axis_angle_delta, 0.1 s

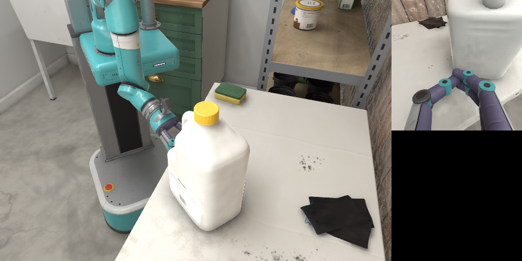R 554 47 51, 87 32 -37, 34 -94 0, 0, tips 0 -3 119, 10 1 122, -10 3 122. Camera 1078 -180 606, -68 33 -66, 43 90 0

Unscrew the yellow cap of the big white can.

position: 0.5 0.0 0.0; thumb: 0.0 -0.2 0.1; index: 0.0 0.2 0.1; middle: 0.0 0.0 0.0
